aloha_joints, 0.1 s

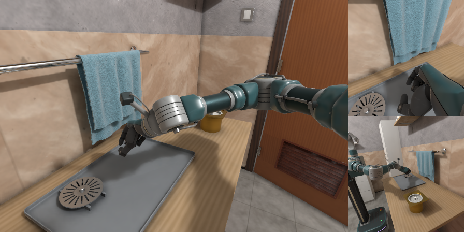R joints 76 54 -85 114 -149 71 -53, 614 -147 101, 42 42 -80, 71 -71 1, 12, tips 18 27 106, 17 66 107, 6 43 74, -10 40 66, -21 39 59. Torso joints 595. Base. Camera 245 181 418, 45 -80 -40, -87 -50 2
[1.332, 0.940, -1.487, 1.995, -2.596, 1.240, -0.917, 0.13, 0.018, 0.027, 0.106, 0.017, 0.066, 0.107, 0.006, 0.043, 0.074, -0.010, 0.040, 0.066, -0.021, 0.039, 0.059, 0.595, 0.000, 0.000, 0.000]

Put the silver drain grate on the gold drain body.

[1.331, 0.805, -1.514, 1.909, -2.597, 1.225, -0.962, 0.12, 0.017, 0.027, 0.106, 0.017, 0.066, 0.107, 0.006, 0.043, 0.074, -0.010, 0.040, 0.066, -0.021, 0.039, 0.059, 0.596, 0.000, 0.000, 0.000]
